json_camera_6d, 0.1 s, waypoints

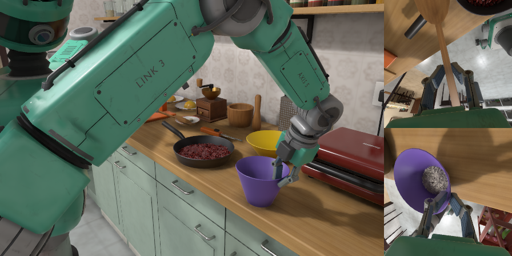R 217 127 732, -17 79 59, 50 59 -63, 6. L -137 -75 1101, -32 87 38, 22 46 -86, 16. Base. Camera 469, -2 -94 -34
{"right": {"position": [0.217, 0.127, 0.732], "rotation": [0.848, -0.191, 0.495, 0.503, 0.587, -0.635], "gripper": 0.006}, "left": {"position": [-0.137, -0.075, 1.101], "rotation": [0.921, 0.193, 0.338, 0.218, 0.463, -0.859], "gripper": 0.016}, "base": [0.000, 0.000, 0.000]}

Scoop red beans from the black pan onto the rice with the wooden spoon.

{"right": {"position": [0.217, 0.127, 0.731], "rotation": [0.849, -0.193, 0.493, 0.504, 0.581, -0.640], "gripper": 0.000}, "left": {"position": [-0.122, -0.054, 1.082], "rotation": [0.912, 0.409, -0.045, -0.211, 0.371, -0.905], "gripper": 0.000}, "base": [0.000, -0.001, 0.000]}
